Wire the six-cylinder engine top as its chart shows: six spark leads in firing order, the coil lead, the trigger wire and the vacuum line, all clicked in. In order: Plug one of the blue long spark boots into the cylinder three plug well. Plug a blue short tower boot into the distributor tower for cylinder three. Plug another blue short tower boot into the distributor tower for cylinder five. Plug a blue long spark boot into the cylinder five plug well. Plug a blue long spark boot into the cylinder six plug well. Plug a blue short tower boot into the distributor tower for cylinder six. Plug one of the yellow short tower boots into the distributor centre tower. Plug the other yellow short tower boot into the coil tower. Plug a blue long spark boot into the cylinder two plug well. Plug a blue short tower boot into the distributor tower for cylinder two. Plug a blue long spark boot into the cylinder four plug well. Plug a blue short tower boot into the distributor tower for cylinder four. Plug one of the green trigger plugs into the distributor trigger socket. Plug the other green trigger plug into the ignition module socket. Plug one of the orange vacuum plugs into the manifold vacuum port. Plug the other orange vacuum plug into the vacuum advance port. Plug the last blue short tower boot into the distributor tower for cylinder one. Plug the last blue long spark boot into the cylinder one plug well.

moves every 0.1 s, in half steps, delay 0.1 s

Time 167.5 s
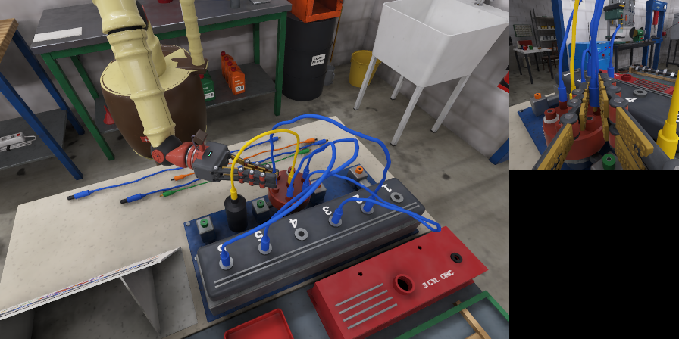C549 R507623351594501467467500406013e420533426

R506510511
R503510505
R499508503
R499506503
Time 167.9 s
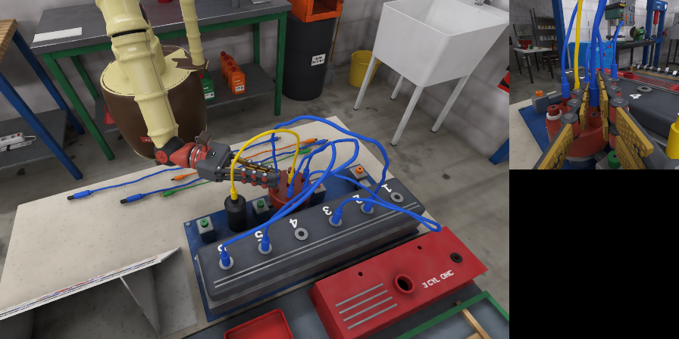C549 R509625353594501467467500406013e421535426

R497506504
R497506504
hold
hold
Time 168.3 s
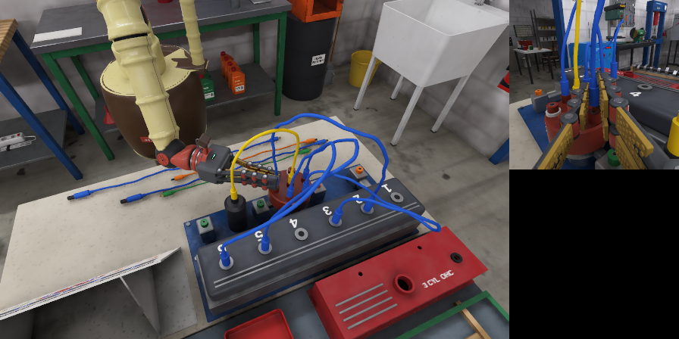C549 R509626353594500467467500406013e422536425

R497498504
R497492504
R498494505
R497496506
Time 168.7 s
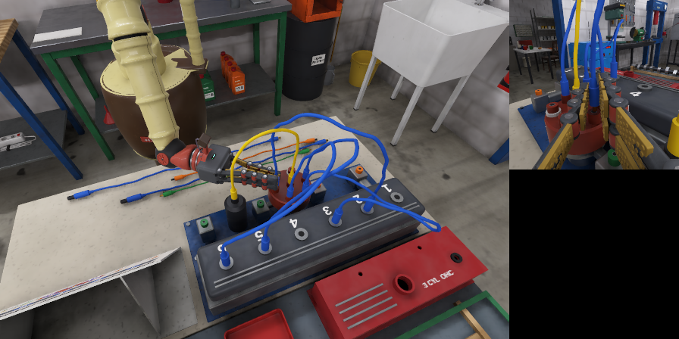C549 R509626353594501467467500406013e422536425

R498502505
R497504504
R499504503
hold
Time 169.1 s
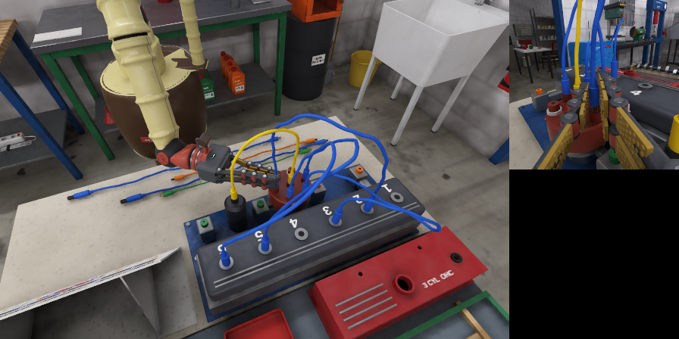C549 R509627353594500467467500406013e422536425

hold
R499506503
R499514503
R499520503
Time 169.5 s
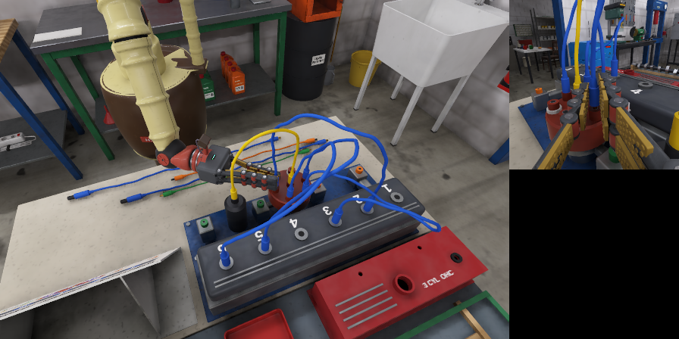C549 R509628353594500467467500406013e422536425

R499522503
hold
hold
R499502503
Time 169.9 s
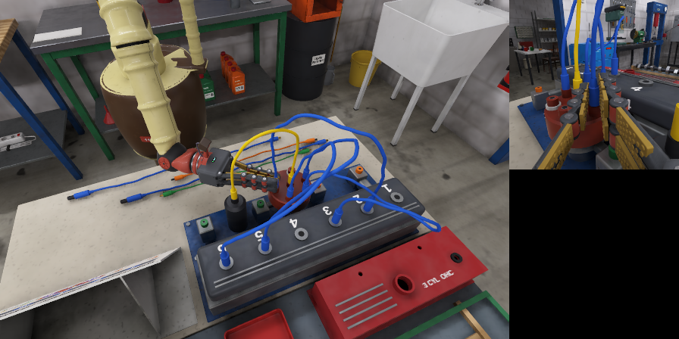C549 R509629353594499467467500405013e422539423

R500494504
R500492504
hold
hold
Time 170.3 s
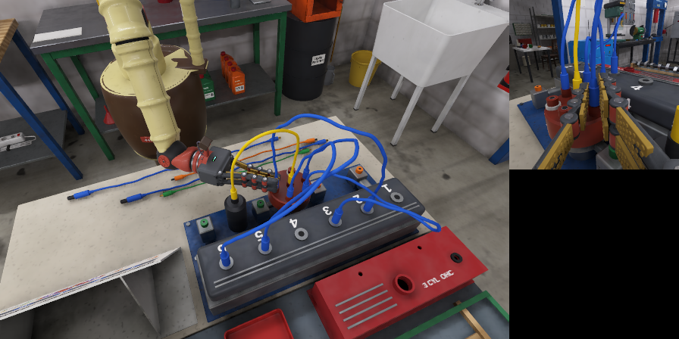C549 R509629353594501467467500406013e422537424

hold
R497492504499498498514
R497492504499498498513
hold
hold
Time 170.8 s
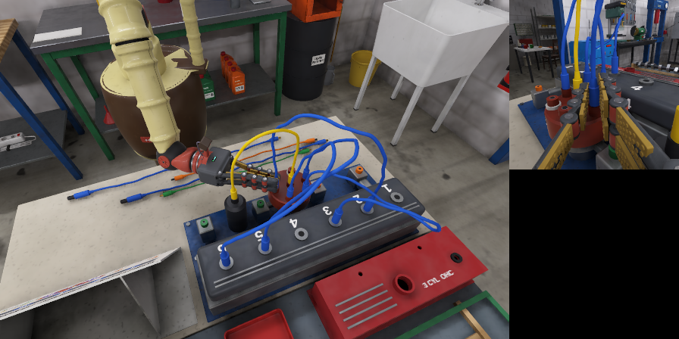C549 R509629353595501467467500405013e422537424

hold
hold
R496498502
R479494507501500502500
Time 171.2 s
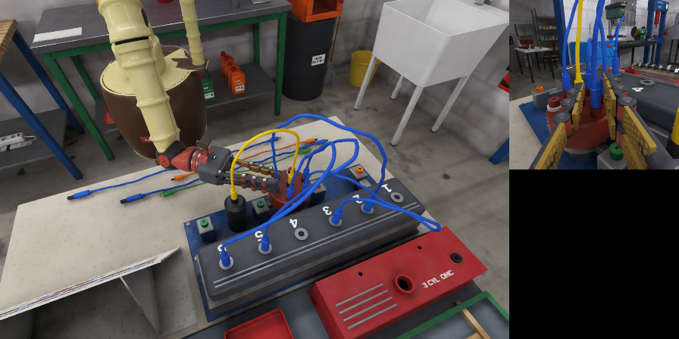C549 R509629354595500468468500405026e422537424

R456486515502498504500
R440458519503488514500
R433436518506478528500
R415438514509472543500
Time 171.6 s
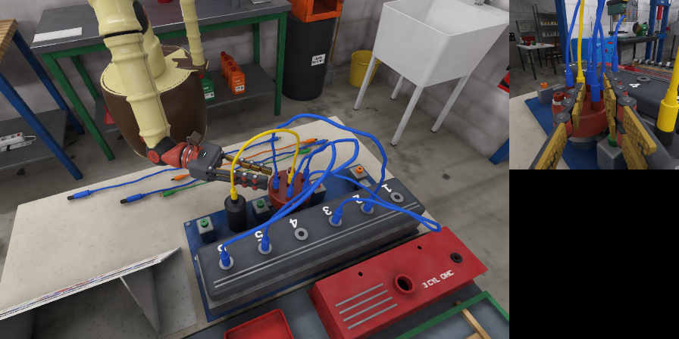C549 R501626356595505471471500404026e417531426

R394464514509470554500
R379486511508472561500
R373500510505474563500
R370508511502474563500
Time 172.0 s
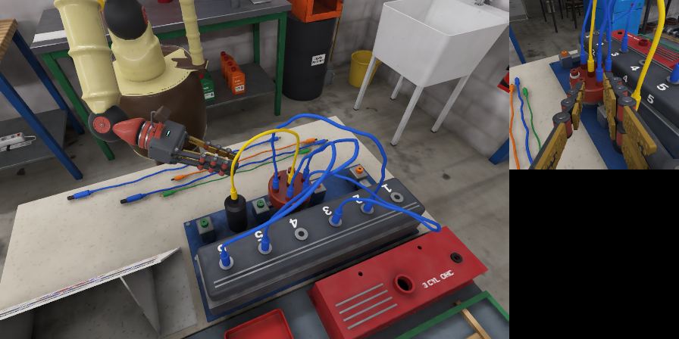C549 R481618359591540490490500401026e405511434

R370510511500474564500
R370510511497474565500e491462516
R368512512494474565500
R368512512491476564500
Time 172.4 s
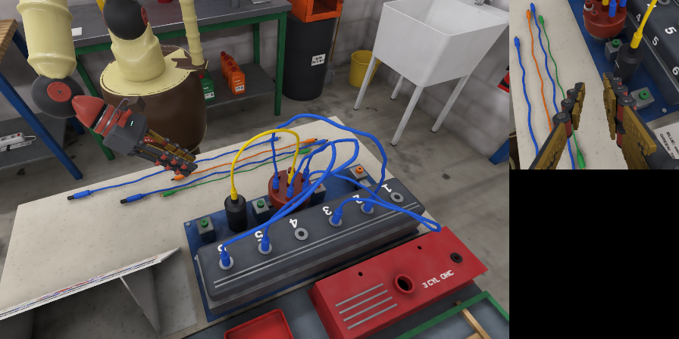C549 R454620361566575505508500400026e401500438

R369516514490476565500
R371524513487476564500
R378534514485476560500
R402554512485480549500
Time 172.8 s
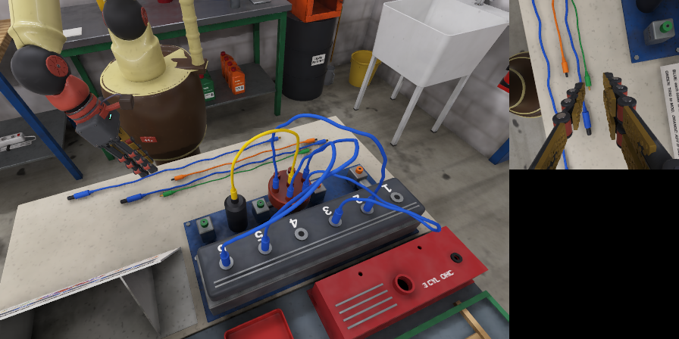C549 R427625364526596506525500403026e400494444

R431572508489486533500
R463574504493492520500
R485562501
R496536502
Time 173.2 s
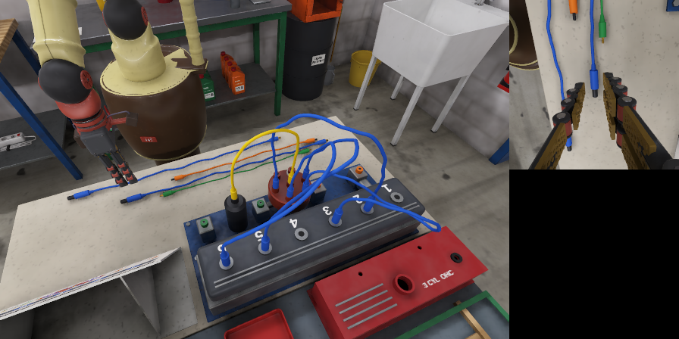C549 R411638366501600500535500406026e401497442

hold
hold
hold
R501506502499500503496
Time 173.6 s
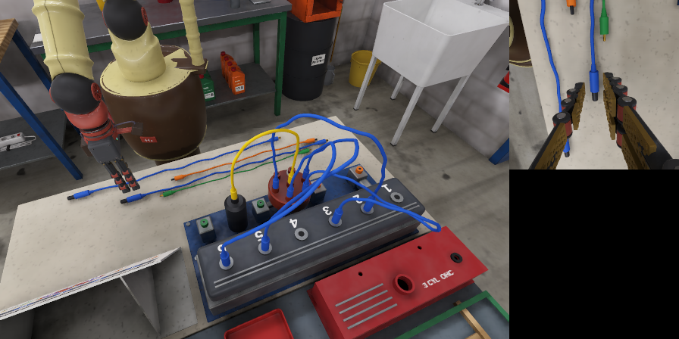C549 R411643366500600500536500407026e402498439

R503518501497500504500
R503528501497500506500
R501532502498500508506
R501536502498500508515
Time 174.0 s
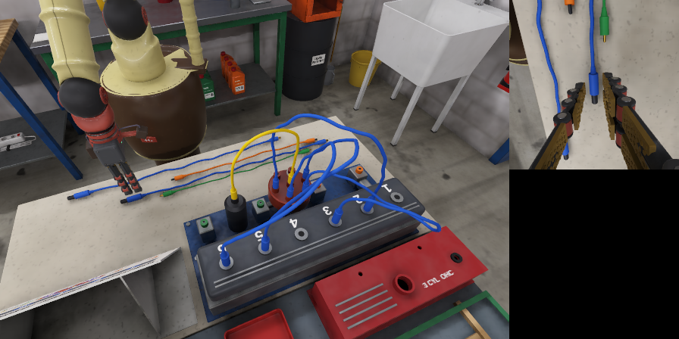C549 R412647366497600499536500407022e403500438

R501538502497500506500
R498534501496500505500
R496528502
R496522502500500500503
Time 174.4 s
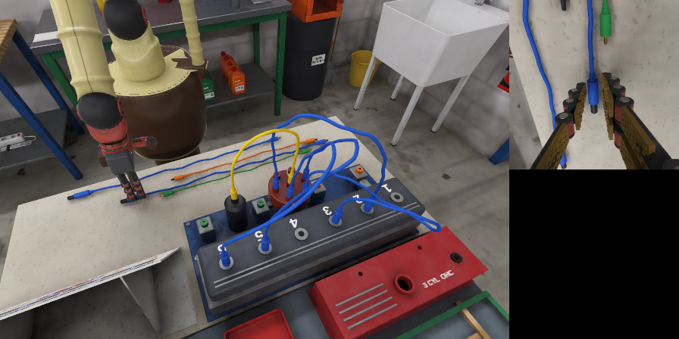C549 R412655366492600497536500407022e406504433

R496514502
R498506501497500499493
hold
R497498504500500500500
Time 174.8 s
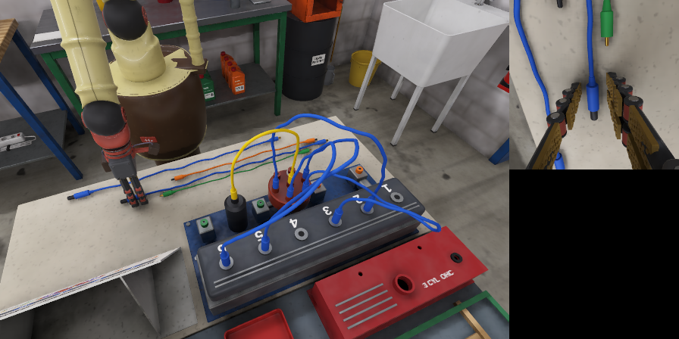C549 R412659366492600497536500407036e406506431

hold
hold
hold
R498498501500500500478
hold
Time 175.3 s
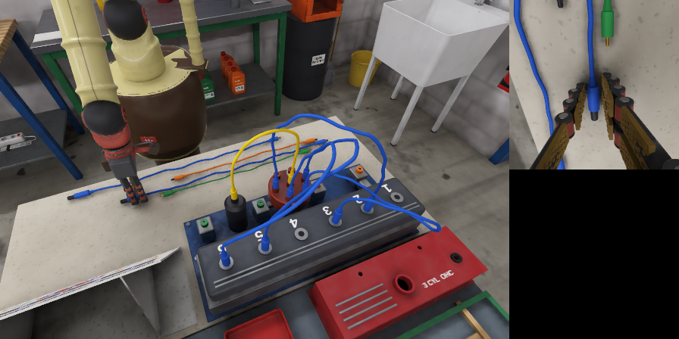C549 R412659366492600497536500407022e406507431

hold
hold
hold
hold
hold
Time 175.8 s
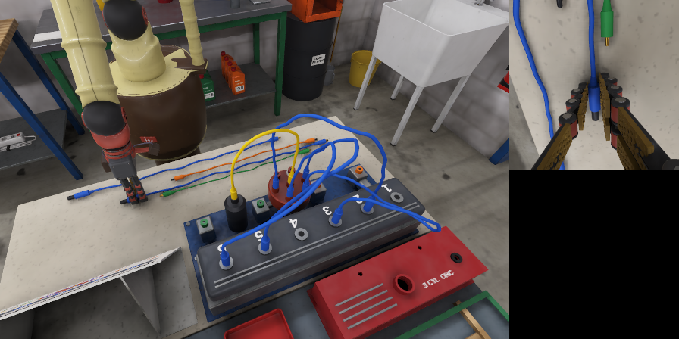C549 R412659366492600497536500407015e406507431

hold
hold
hold
R499482503
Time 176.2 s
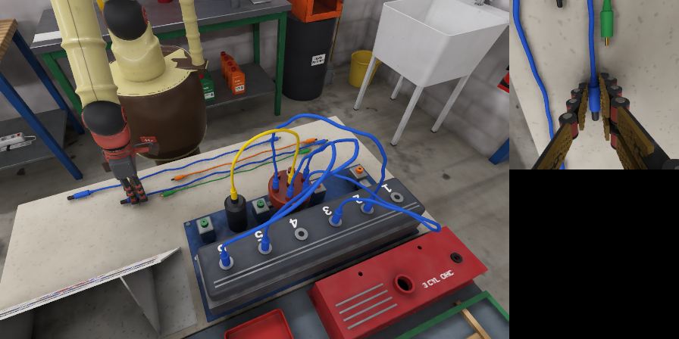C549 R412659366492600497536500407015e406507431

R501458502
R510428497500502496500e494474531
R519408494502502492500e494468535
R528394489505504488500e495468532
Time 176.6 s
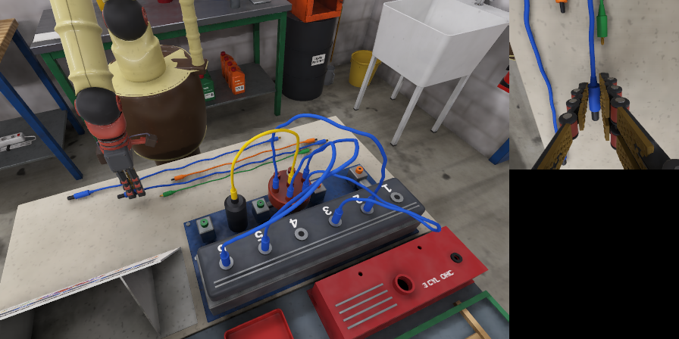C549 R414649365493600496535499406015e405503436

R536386483507504487500
R546388480508506482500
R556396474510508476500
R571408468512508471500
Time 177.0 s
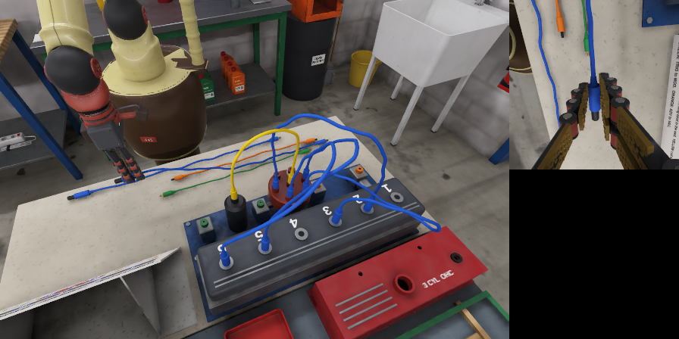C549 R422627361504600500531499405015e404495444

R586424461512510464500
R598440454511514458500
R604454453511516453500
R608466451509516450500
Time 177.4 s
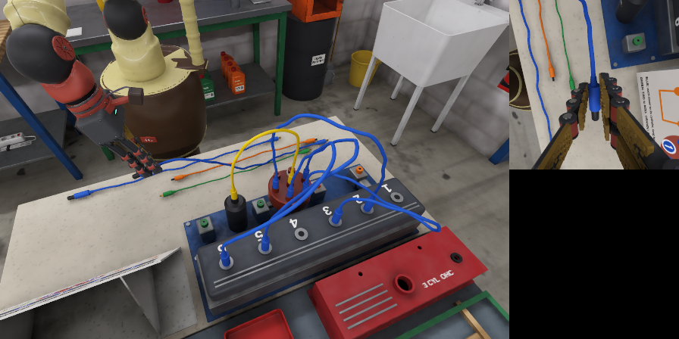C549 R441612352529596507523500403015e404494439

R609474450508516448500
R610482452508516448500
R610486452505516447500
R610490452503518446500
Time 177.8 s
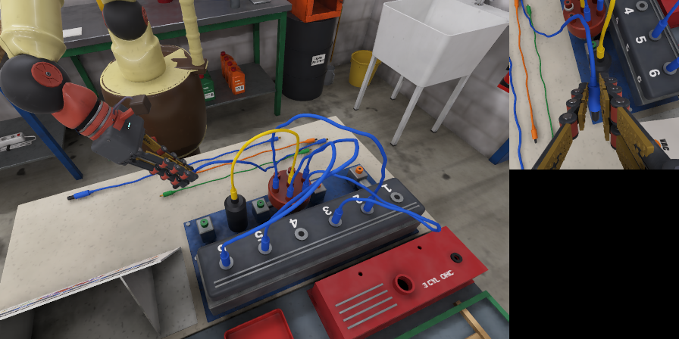C549 R464608341560579508512501401015e406500428

R610494452503518446500
R610496452501518447500
R612496451499518448500
R609498453497518449500
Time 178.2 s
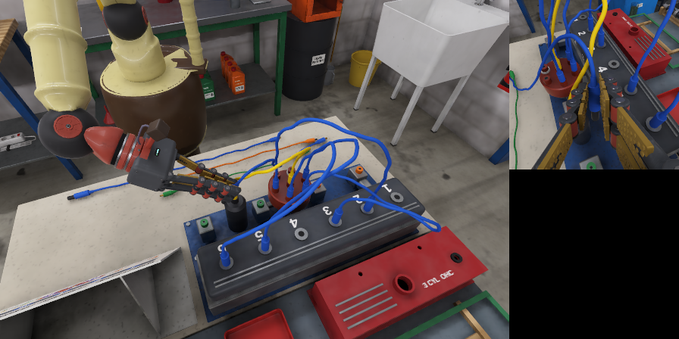C549 R485608332583556502502501400015e410510417

R606500456497518449500
R597510461498518454500
R588524469496516459500
R568536479495512469500
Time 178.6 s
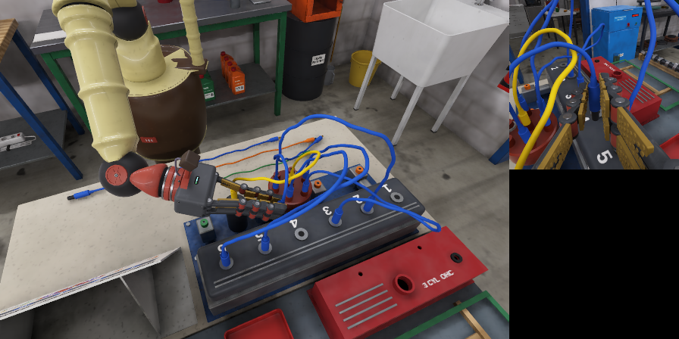C549 R510609321597522490490501401015e418526408

R544544490498510479500
R523534497498506488500
R506516503499504494500
R499500503
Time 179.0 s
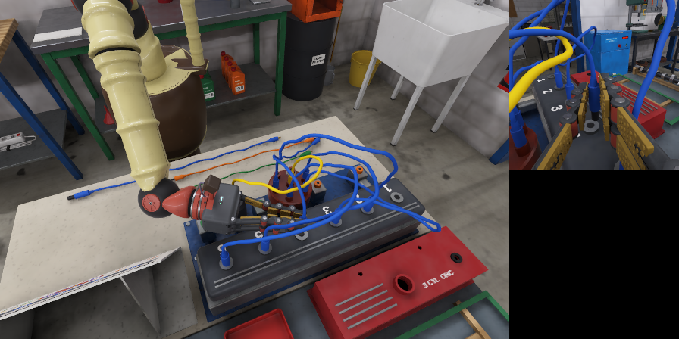C549 R519617318598509485485500401015e424540403

hold
hold
hold
hold
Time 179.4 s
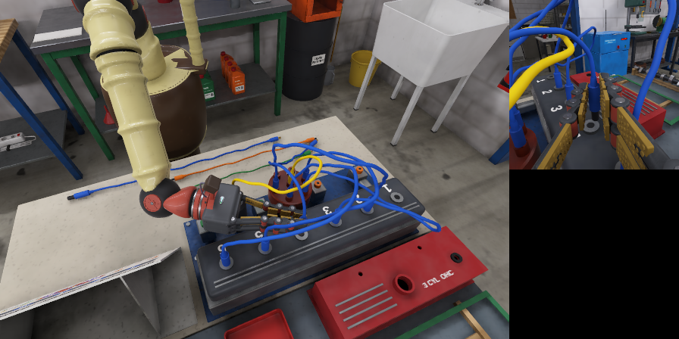C549 R519618318598508484484500401015e425540403

R497496504
R498498505
R501502511
R503506514
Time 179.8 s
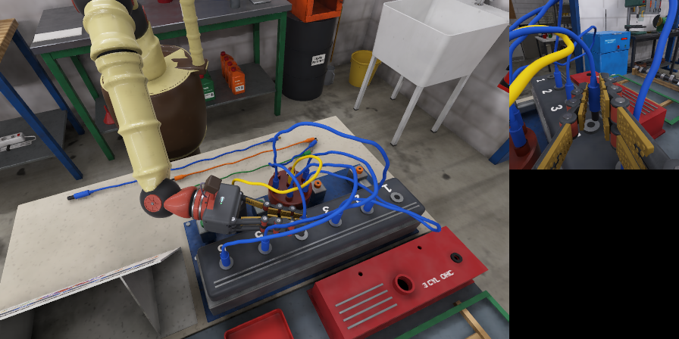C549 R519618318598508484484500401015e425540403

R502508512
R501506506
R499506503
R499506503
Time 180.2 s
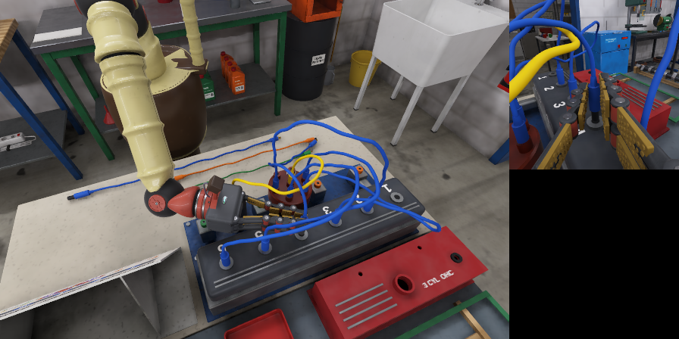C549 R520621320598508484484500401015e425541403

R497506504
R497504504
hold
hold
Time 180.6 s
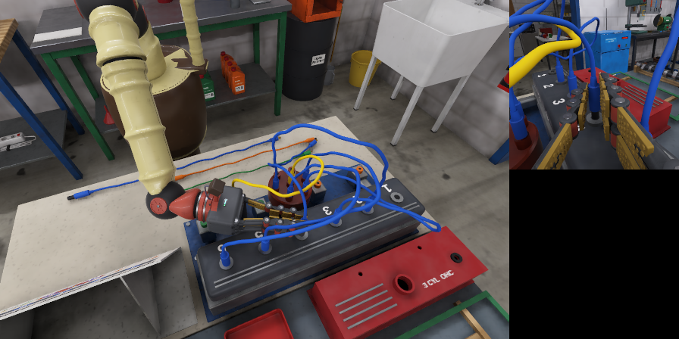C549 R520623320598508484484500401015e426543403

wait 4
R495494503
hold
hold
R496502505
R496508505
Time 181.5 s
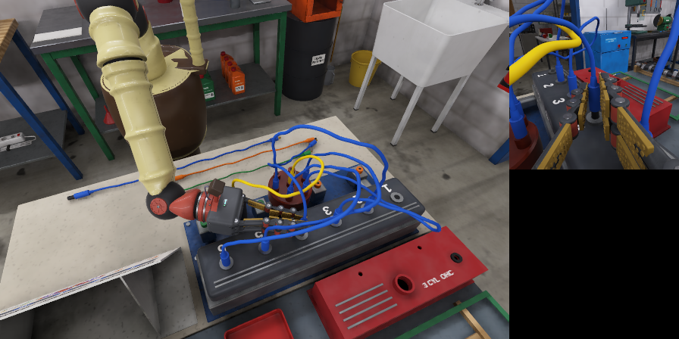C549 R520623320598508484484500401015e426543403

R495516503
R495520503
R495524503
R496520505
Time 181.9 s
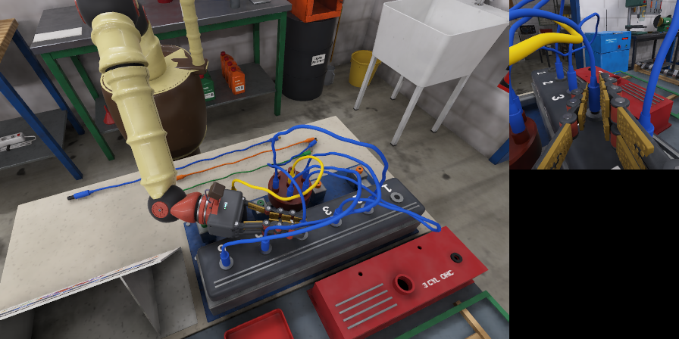C549 R520625320599507484484500401015e426545402

Re500528500
hold
R496504505
R496494505
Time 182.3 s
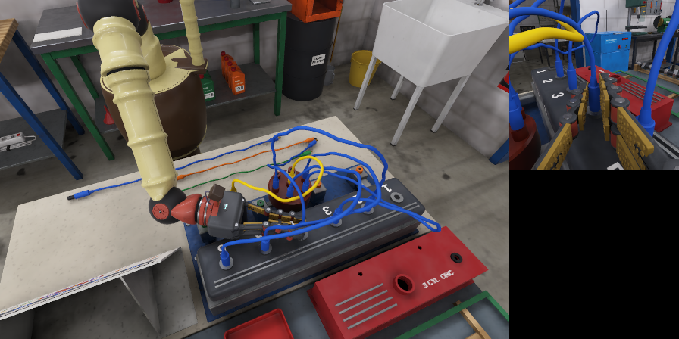C549 R520626320599507484484500401015e426548402

R496490505
hold
hold
hold
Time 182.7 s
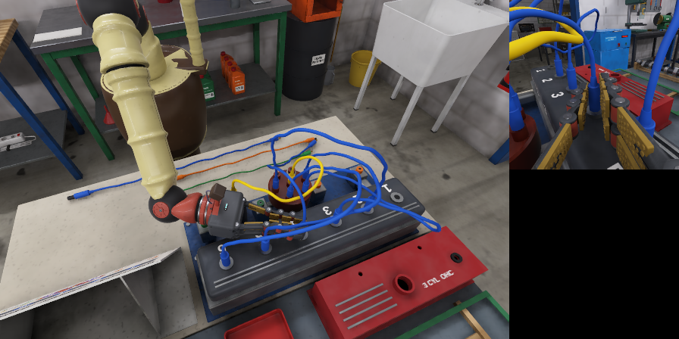C549 R520626320598508484484500401015e426546402

hold
hold
R497494504
hold
hold
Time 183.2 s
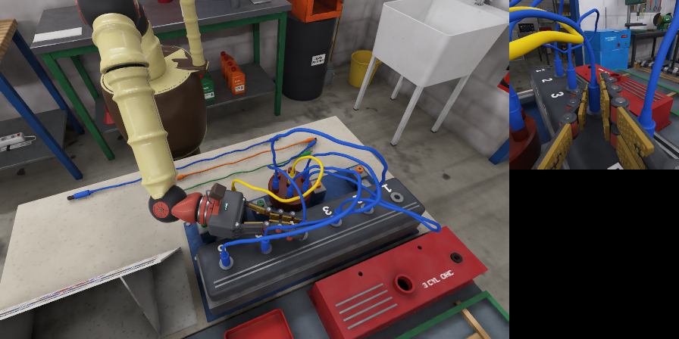C549 R520626320598508484484500401015e426546402

hold
R499496503
hold
hold
hold
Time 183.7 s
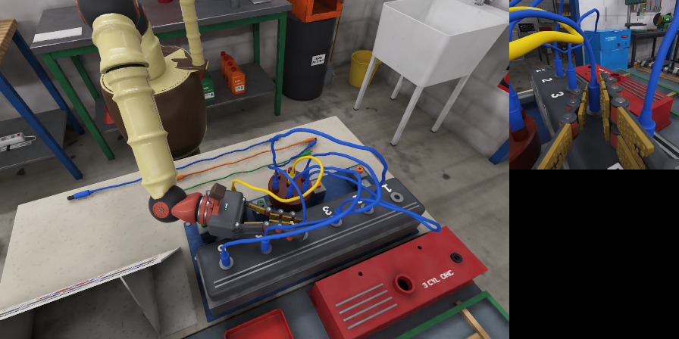C549 R520626320598508484484500401015e426546402

R499496503500500500515
hold
hold
hold
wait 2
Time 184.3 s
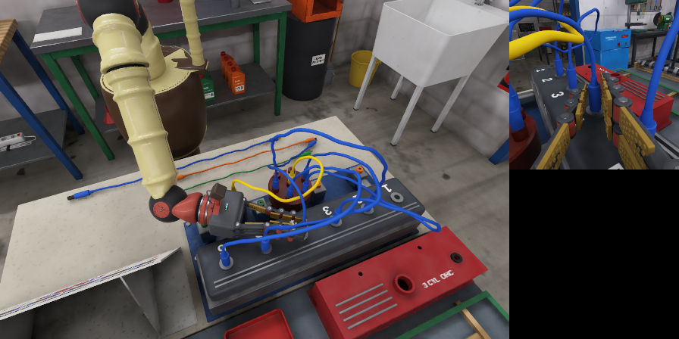C549 R521626320598509484484500401019e426546402

hold
hold
R495494503
R476492506
R448488510499498503500
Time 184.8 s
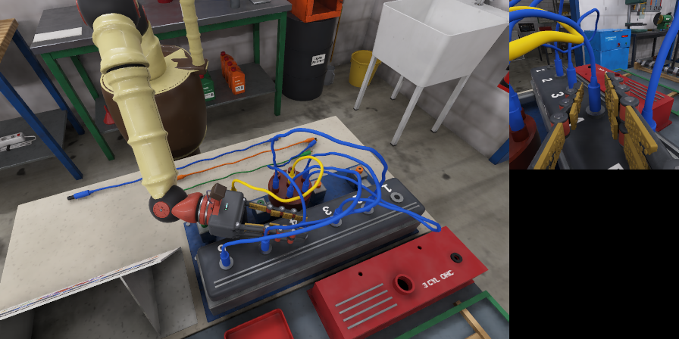C549 R520626320598509484484500401030e426546402

R423482512500496509500
R405474513502494517500
R391472518504492525500
R381470519503490530500
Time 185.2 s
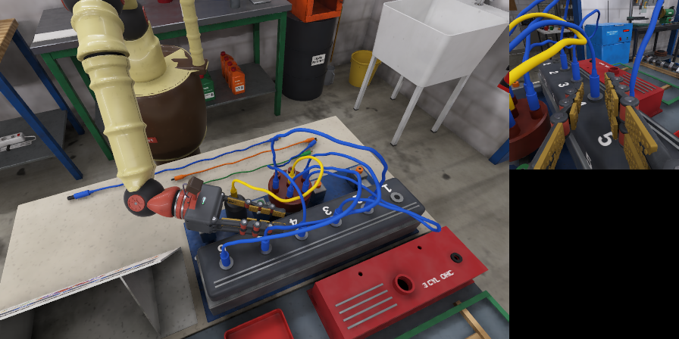C549 R506624322598515486486500401030e418538404

R382466530502482538500
R388460545501474543500
R410456565497462545500
R437456584495452546500
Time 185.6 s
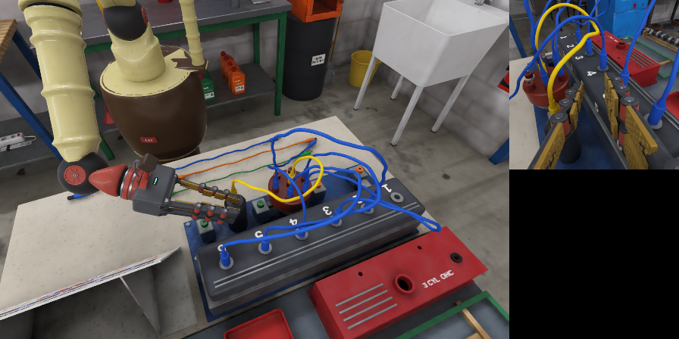C549 R482617329592539497497499400030e407521411

R464458597490446544500
R481460604486444542500
R494460610484442538500
R502458613481440536500e535458556
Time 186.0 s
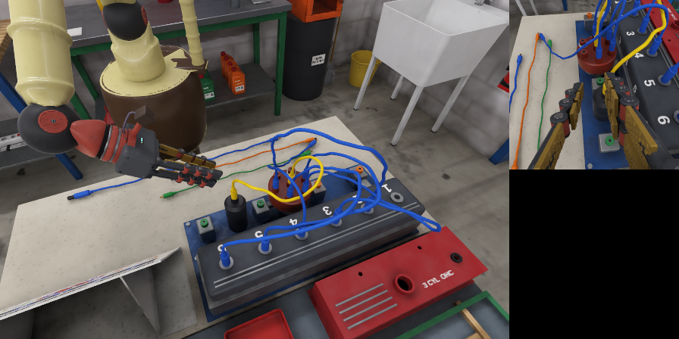C549 R473609348572565523533497406030e407507420

R510460615479440532500e537460564
R517462616477440528500e535462570
R524464612474438523500e532464571
R527470608472436520500e526470570
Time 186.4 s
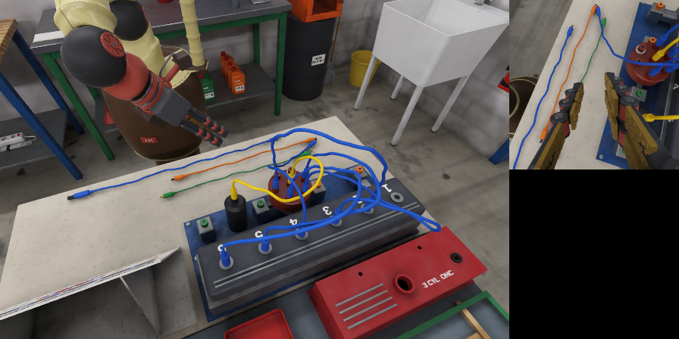C549 R475602368546582535565495424030e414497436

R529474600474436514500e522476566
R533480591475436509500e518482558
R538486582475436504500
R539490577478436501500
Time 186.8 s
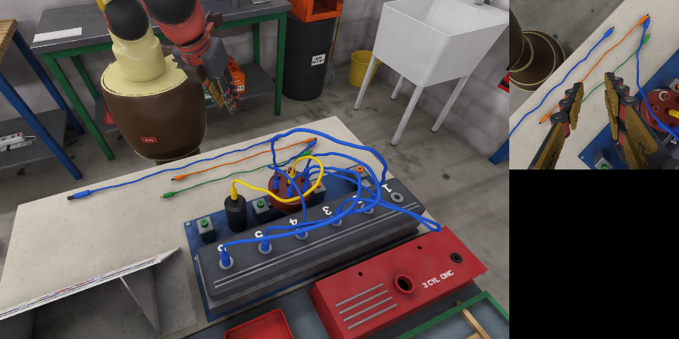C549 R482597392517594531594493467030e417490452

R542496568481434499500
R544502560482434496500
R545506550485434492500
R546510543486434491500
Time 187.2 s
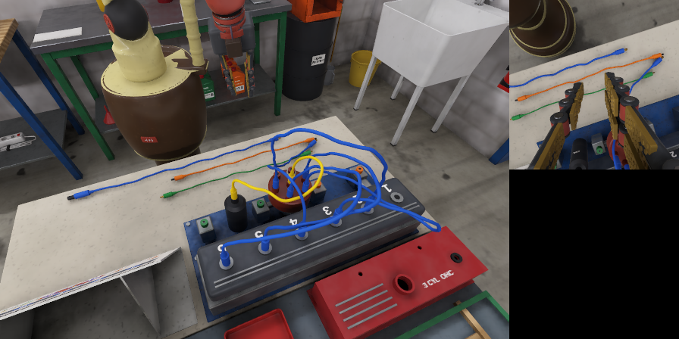C549 R492597406505598520598492516030e419489461

R550514537491434491500
R553518530493434492500
R554522523495434491500
R555524518497432490500
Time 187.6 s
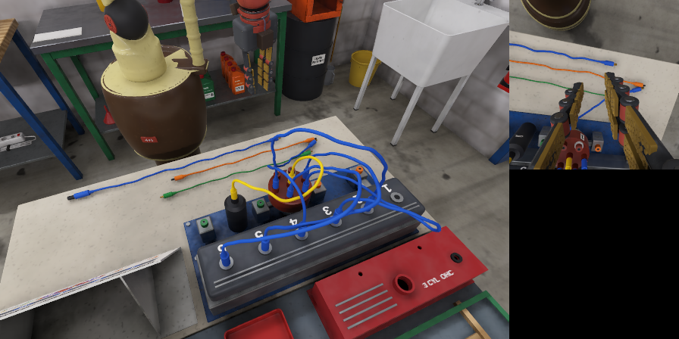C549 R503600414501599514578490561030e424490462

R557526512500432491500
R558530507501434493500
R561532503502434495500
R561534503502432495500
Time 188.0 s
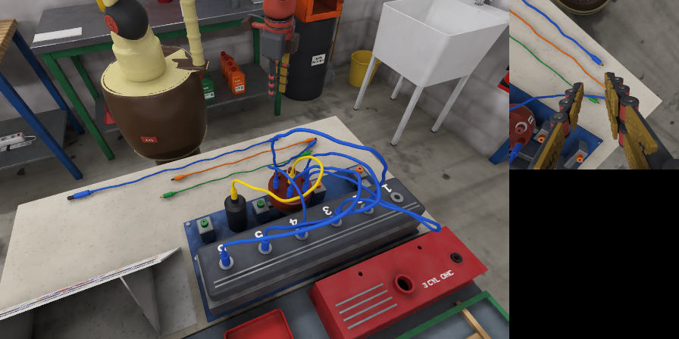C549 R515607416499599514539487591030e435495459

R561534503502432495500
R560532502502432495500
R560532502502432495500
R559536500502434495500
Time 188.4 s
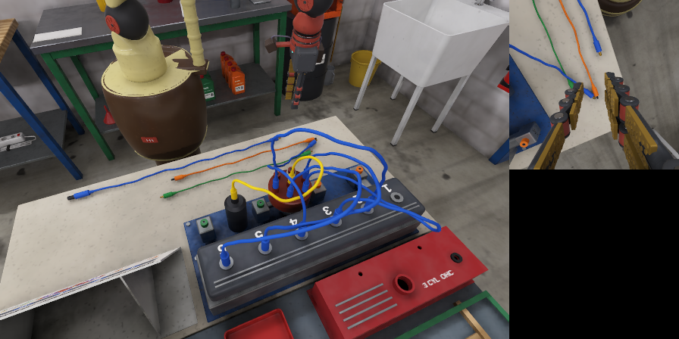C549 R529615416494599515490485598030e449502454

R560542502503434496500
R560550502504434498500
R551568502503444496500
R537586501501458497500
